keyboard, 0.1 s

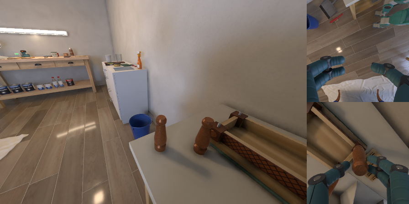R 455 123 150, 1 100 -2, 97 -1 -25, 35, tips 0 -25 145, 12 27 146, -12 25 147. L -302 -38 162, 0 100 0, 4 0 -100, 48, tips 0 33 130, 12 -32 131, -12 -32 130. Base. Head 0 28. Camera 1067, 0 47 88, 100 0 0

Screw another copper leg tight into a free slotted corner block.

R> f3 q12 z6 thumb 0 -1 0 index 0 -2 0
